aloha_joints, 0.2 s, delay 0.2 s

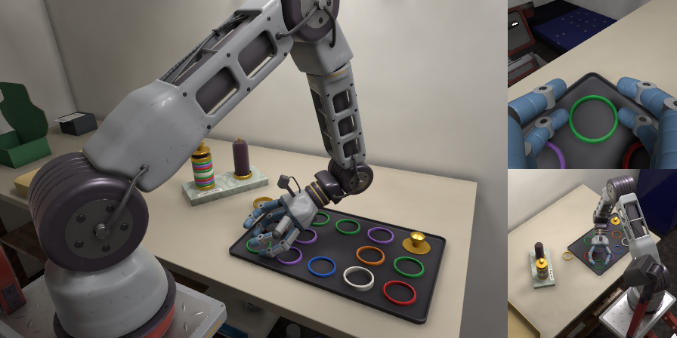R joints 23 54 108 21 77 -83, 610 -43 31, -60 63 -49, 72 69 0, 51, tips 18 -34 147, 18 33 146, -18 36 147, -18 -34 147. Torso joints 406. Base. Camera 60 -411 524, 75 49 -44, 52 -85 -7
[0.398, 0.943, 1.892, 0.364, 1.338, -1.448, 0.40, 0.018, -0.034, 0.147, 0.018, 0.033, 0.146, -0.018, 0.036, 0.147, -0.018, -0.034, 0.147, 0.406, 0.000, 0.000, 0.000]

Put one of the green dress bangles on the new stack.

[0.386, 0.874, 1.909, 0.369, 1.385, -1.422, 0.41, 0.018, -0.034, 0.147, 0.018, 0.033, 0.147, -0.018, 0.030, 0.147, -0.018, -0.032, 0.147, 0.406, 0.000, 0.000, 0.000]
